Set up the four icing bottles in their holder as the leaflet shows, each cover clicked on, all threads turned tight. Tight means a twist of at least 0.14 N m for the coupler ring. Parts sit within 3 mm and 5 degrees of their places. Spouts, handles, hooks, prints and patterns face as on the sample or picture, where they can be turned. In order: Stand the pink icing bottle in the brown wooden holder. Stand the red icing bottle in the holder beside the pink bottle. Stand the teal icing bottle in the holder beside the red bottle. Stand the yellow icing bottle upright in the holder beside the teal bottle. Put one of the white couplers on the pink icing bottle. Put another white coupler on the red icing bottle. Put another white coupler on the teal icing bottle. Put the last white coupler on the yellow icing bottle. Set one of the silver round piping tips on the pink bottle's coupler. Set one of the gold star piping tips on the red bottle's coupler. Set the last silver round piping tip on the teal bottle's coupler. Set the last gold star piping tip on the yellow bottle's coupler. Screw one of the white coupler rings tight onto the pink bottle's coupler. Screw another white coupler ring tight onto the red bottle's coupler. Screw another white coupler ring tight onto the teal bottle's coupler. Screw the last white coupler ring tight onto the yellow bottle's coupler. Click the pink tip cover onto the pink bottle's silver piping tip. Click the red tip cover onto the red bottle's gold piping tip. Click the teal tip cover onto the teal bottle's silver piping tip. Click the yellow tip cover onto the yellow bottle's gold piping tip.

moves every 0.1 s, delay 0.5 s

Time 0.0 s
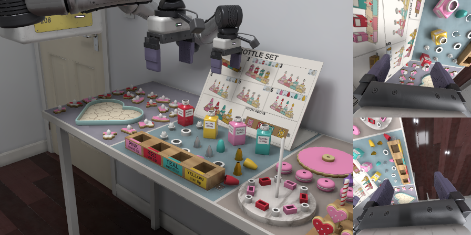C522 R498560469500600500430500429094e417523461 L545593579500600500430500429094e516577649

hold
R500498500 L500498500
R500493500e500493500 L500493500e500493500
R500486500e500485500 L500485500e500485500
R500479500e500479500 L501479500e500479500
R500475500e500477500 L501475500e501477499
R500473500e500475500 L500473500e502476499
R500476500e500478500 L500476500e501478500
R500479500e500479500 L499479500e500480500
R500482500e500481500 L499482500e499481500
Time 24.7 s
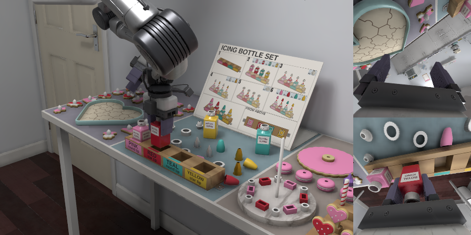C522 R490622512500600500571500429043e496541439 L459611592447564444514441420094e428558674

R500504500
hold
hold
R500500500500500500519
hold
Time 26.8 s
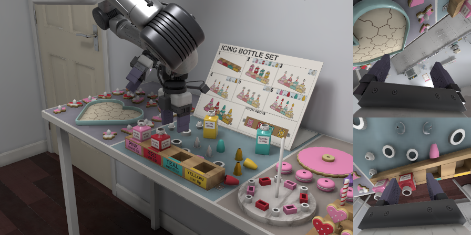C522 R507618516501600500557500418062e501537442 L459611592447564444514441420094e428558674

R561501508500526500500
R561504507500523500500
R559506506500520499500
R550506504500516499500
R537506502500510499500
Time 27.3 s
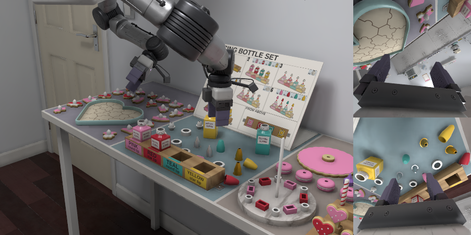C522 R537616521500600500517500402062e508536451 L459611592447564444514441420094e428558674

R522505501500505499500
R509503501
R502501499
hold
hold
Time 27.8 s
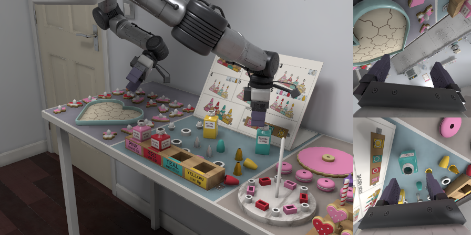C522 R568619524500600500479500402062e515538472 L459611592447564444514441420094e428558673

hold
R500500500
hold
hold
R500508500
R500517500
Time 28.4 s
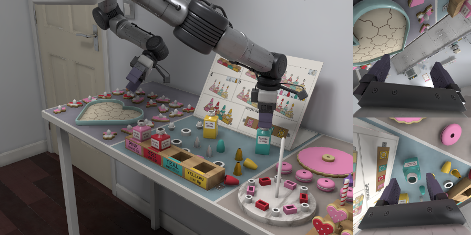C522 R570619524500600500477500403062e516538474 L459611592447564444514441420094e428558674

R499526501499499500500
R499530500
R500524500
R500516500
R501507500
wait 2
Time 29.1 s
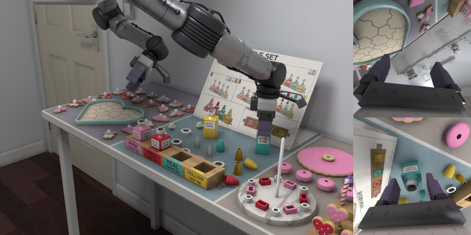C522 R570629524500600500478500402062e514543480 L459611592447564444514441420094e428558674

hold
R500500500500500500477
hold
hold
hold
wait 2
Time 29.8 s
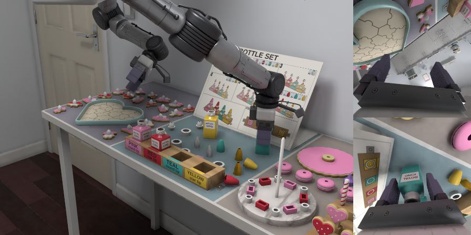C522 R570633524500600499478500402062e513545484 L459611592447564444514441420094e428558674

R498494499
R496485498500501500500
R489476491500504500500
R476469482501507500500
R461471474500510501500e487490438
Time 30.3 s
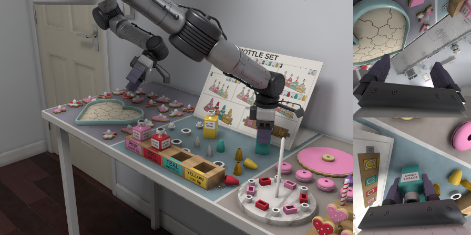C522 R570634524500600500478500402043e513545484 L459611592447564444514441420094e428558674

R452479473500513501500
R447488476500515501500
R444494477500516500500
R443500478500516500500
R442503479500516501500
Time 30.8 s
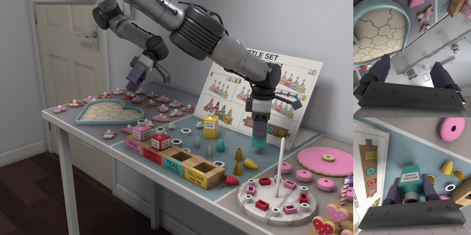C522 R562623519501600500471500404043e511540462 L459611592447564444514441420094e428558674

R443505481500515501500
R444506481500514500500
R449505483500511500500
R460504486500507500500
R474502491500504500500
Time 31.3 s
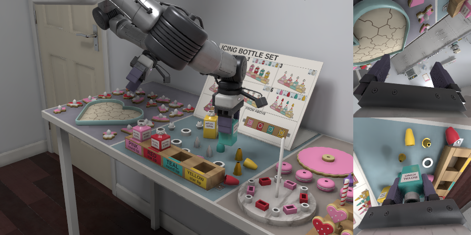C522 R534618507501600500446500416043e497540439 L459611592447564444514441420094e428558674

R487501496
R496500499500501501500
hold
hold
R500500500
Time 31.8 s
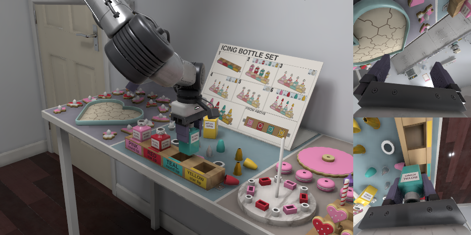C522 R509621498501600499431500428043e484542428 L459611592447564444514441420094e428558674

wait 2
R500507500
R500515500500500499500
R500521501
R500522500
R500517500
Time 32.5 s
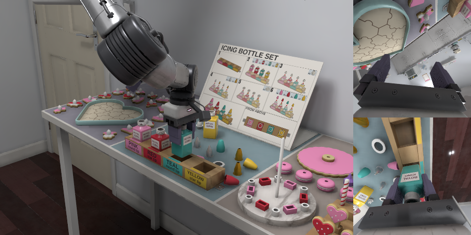C522 R506621497500600499429500429043e482542427 L459611592447564444514441420094e428558674

R500510500
hold
hold
hold
R500500500500500500519
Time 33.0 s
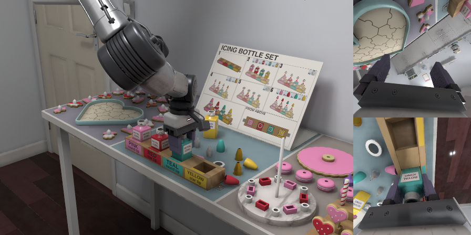C522 R506630497501600499429500429043e481546430 L459611592447564444514441420094e428558674

hold
hold
hold
hold
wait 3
R500494500
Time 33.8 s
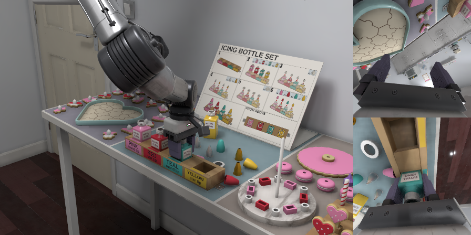C522 R506632497501600499429500429046e481547430 L459611592447564444514441420094e428558674

R500484500
R502472503500499500500
R505462510500497500500
R511465525500494500500
R519477541500490500500
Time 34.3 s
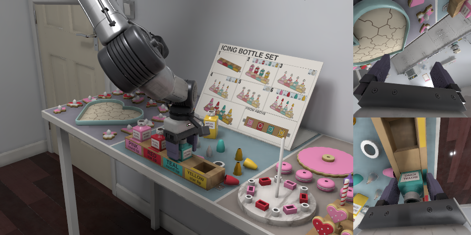C522 R506632497501600499429500429062e481546430 L459611592447564444514441420094e428558674

R523489552500487501500
R525496555500485501500
R525499554500484500500
R525500554500484500500
R524501554500484500500
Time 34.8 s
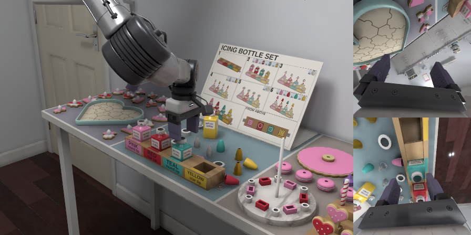C522 R508617502501600499433500426062e485542430 L459611592447564444514441420094e428558674

R524503554501485500500
R521507547501488500500
R516510537500492500500
R510510522500496500500
R504508509500498500500
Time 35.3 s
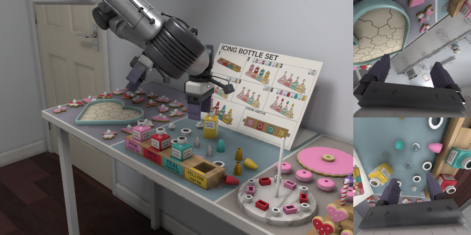C522 R522615534500600499458500409062e506546460 L459611592447564444514441420094e428558673

R501504501
hold
R500500500
hold
hold
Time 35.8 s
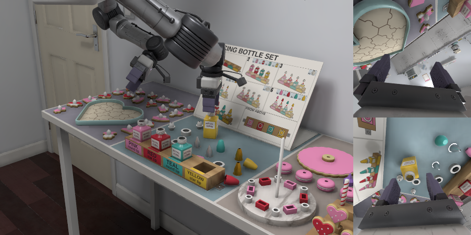C522 R531618553500600500473500404062e510547478 L459611592447564444514441420094e428558673

hold
R500508500
R500517500
R500526500
R500529500
R500525500
R500516501
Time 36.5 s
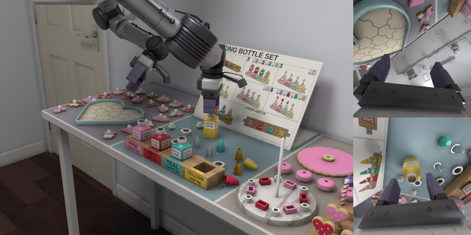C522 R531621553500600500474500403062e510548479 L459611592447564444514441420094e428558674

R500507500
hold
hold
hold
R500500500501500500477
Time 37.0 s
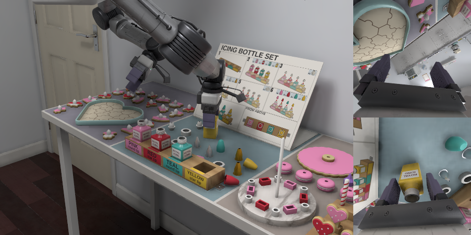C522 R531633553500600500474500403062e507553483 L459611592447564444514441420094e428558674

hold
hold
hold
hold
hold
hold
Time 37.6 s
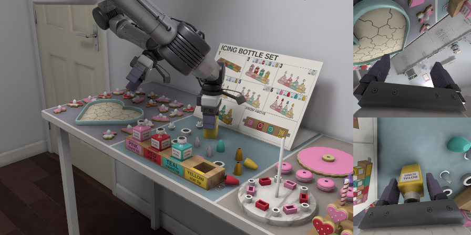C522 R531634553500600501474500403062e507553483 L459611592447564444514441420094e428558674

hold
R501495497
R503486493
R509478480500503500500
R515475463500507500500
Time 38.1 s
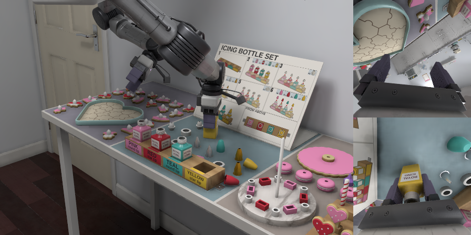C522 R531633553500600501474500403043e507553483 L459611592447564444514441420094e428558674

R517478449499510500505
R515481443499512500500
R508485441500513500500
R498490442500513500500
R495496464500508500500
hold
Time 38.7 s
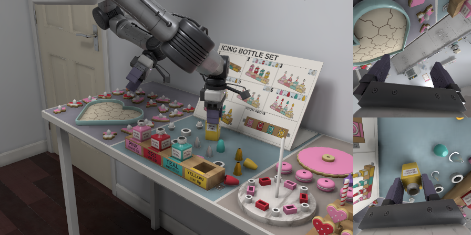C522 R534626545500600501469501405044e508549473 L459611592447564444514441420094e428558674

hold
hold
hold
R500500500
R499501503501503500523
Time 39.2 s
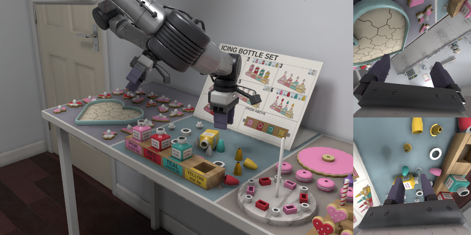C522 R537619516501600500450500413039e503542449 L459611592447563444514441420094e428558674

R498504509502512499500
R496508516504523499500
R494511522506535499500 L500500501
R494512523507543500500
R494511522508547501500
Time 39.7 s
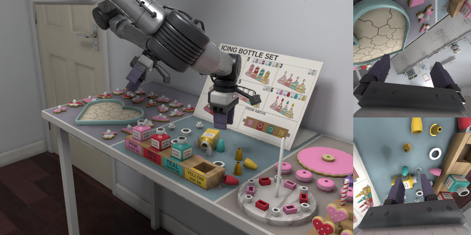C522 R537619517500600500450500413039e503542449 L459611592447564444514441420094e428558674

R494510522509548502500
R494511522509548504500
R494511522508544505500
R495510521506536504500
R495508517504526503500
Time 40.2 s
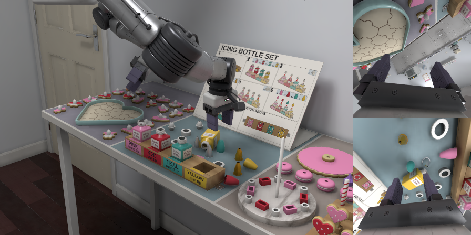C522 R535623526503600507415507447054e499550453 L459611592447564444514441420094e428558674

R497505510503515502500
R499503504
hold
R500500500
hold
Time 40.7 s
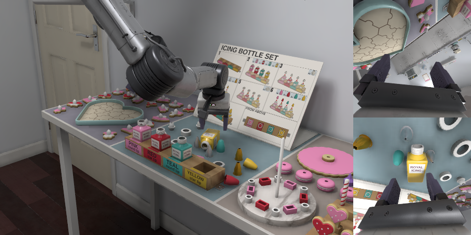C522 R532629538507598518405501531062e488564462 L459611592447564444514441420094e428558674

hold
hold
R500507500500501500500
R500515500
R500523501
R500527501
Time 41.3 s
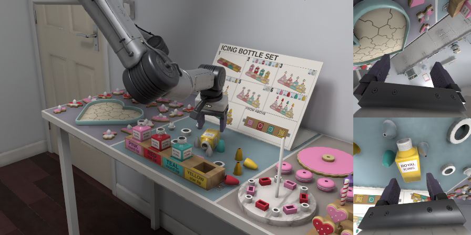C522 R531630540508598519408500539062e487565463 L459611592447564444514441420094e428558674

R500522500
R500514499
R500506500
hold
hold
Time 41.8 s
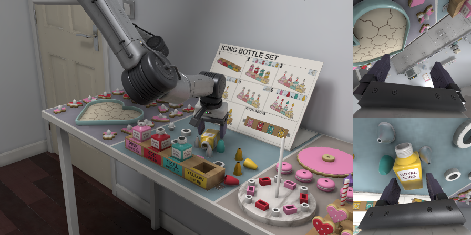C522 R531639540508598519408499539062e486567466 L459611592447564444514441420094e428558674

hold
R500500500500500500477
hold
hold
hold
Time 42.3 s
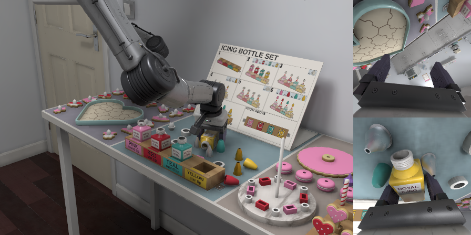C522 R531642540508598519408500539062e486568468 L459611592447564444514441420094e428558674

hold
hold
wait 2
R500500501
R503499506
R507497513
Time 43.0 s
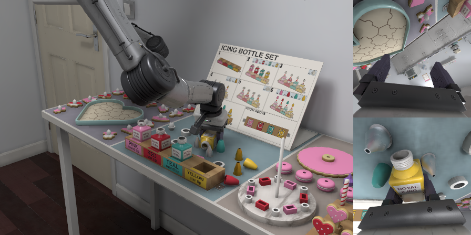C522 R531643540508598519408500539043e486568468 L459611592447564444514441420094e428558674

R510497519
R510498522
R508500517
R505502511
R502502504
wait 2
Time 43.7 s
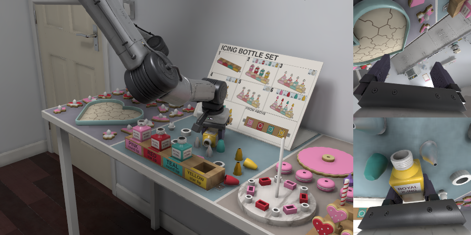C522 R534642546508598519408499539043e489568475 L459611592447564444514441420094e428558674

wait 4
R499501500500500500519
hold
hold
hold
R500500500
hold
R499500495
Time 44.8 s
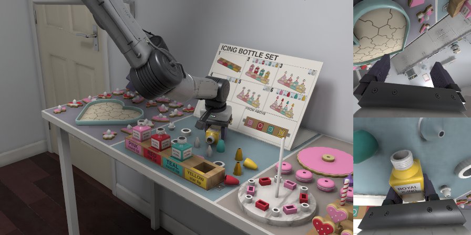C522 R536643550508598519408500539043e490568478 L459611592447564444514441420094e428558674

R495500487
R491500480
R490500477
R492500482
R496500490
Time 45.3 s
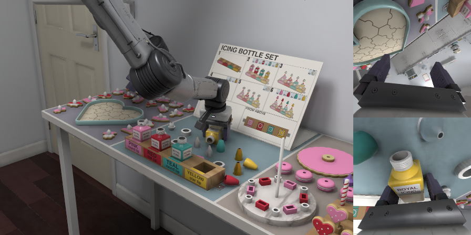C522 R536643550508598519408500539062e489568478 L459611592447564444514441420094e428558674

R499500497
hold
hold
hold
hold
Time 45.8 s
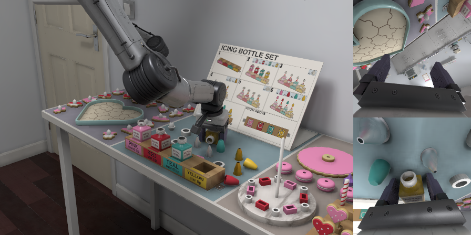C522 R532643541508598519408500539062e486568469 L459611592447564444514441420094e428558674

hold
R500500500500500500477
hold
hold
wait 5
R500493500
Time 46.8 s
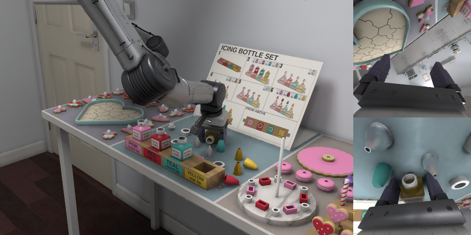C522 R532643540508598519408500539061e486568468 L459611592447564444514441420094e428558674

R500481501501501500500
R500468500509508503500
R498458497522519509500
R497457491531528514500
R496462485533532516500
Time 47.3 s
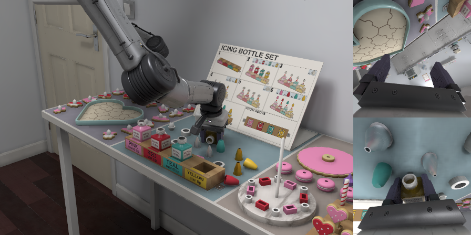C522 R532642540508598519408500539043e486568468 L459611592447564444514441420094e428558674

R496469481532533517500
R496475478530535518500
R497481475528536520500
R497485474526535522500
R498488473524534524500
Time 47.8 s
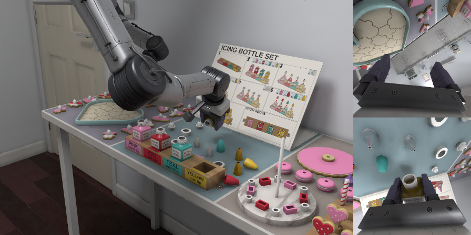C522 R531624538505587548426471561043e480567456 L459611592447564444514441420094e428558674

R498491473523533525500
R497494473523533527500
R496496473524531529500
R496497472525529530500
R497498471525527531500e472499497
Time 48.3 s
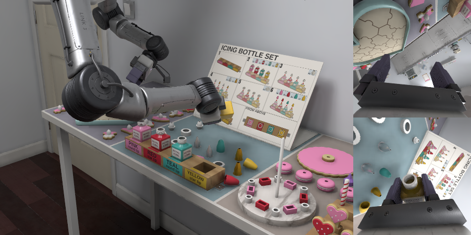C522 R529612524523555580498418557043e454568440 L459611592447564444514441420094e428558674

R497500470526526531500
R496501469528525531500
R495503466529524530500
R495505463531524528500
R496509464529522524500
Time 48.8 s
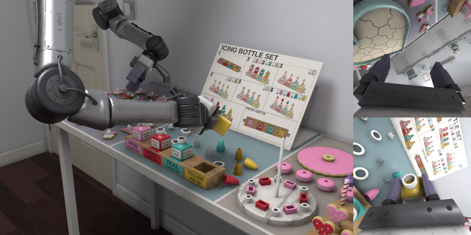C522 R527610511543539581558419508043e440567436 L459611592447564444514441420094e428558674

R496515468524518519500
R497514478516512512500
R499509489508507506500
R500504498503502502500
R501501500
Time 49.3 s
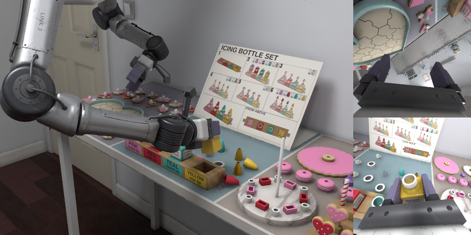C522 R525612490563524574577481440043e423567437 L459611592447564444514441420094e428558674

R501500500500500500500
R500500500
hold
hold
hold
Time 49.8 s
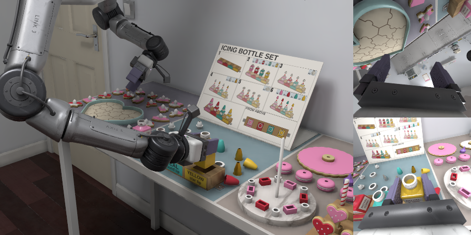C522 R524617484569520569571500430043e421569441 L459611592447564444514441420094e428558674

hold
hold
R500499500
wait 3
R501507500
R501516500499500500500
R501521501
R500522501e505510516
R500517500e504508513
R500510500e503505507
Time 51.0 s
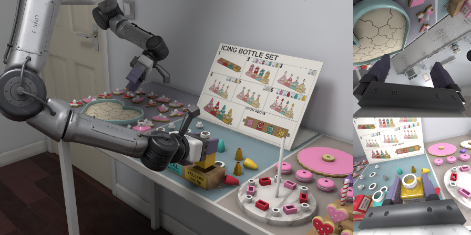C522 R524617484569521569571500429043e421569441 L459611592447564444514441420094e428558674

R500504499500500501500
hold
hold
hold
R500500500500500500511
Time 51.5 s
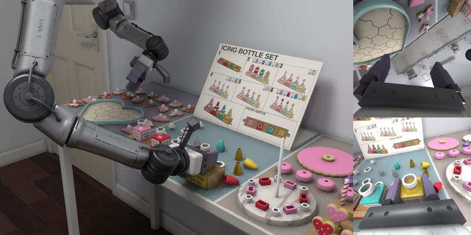C522 R524626485569521569571499429043e423573447 L459611592447564444514441420094e428558674

hold
hold
hold
hold
hold
R500494500
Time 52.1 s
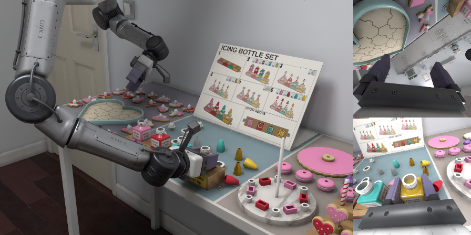C522 R524627484569522569571500429046e423574447 L459611592447564444514441420094e428558674

R500483501
R500471501497497496500
R499460501491493489500
R498458506484488481500
R495464514478483473500
R493473522476479468500e500499498
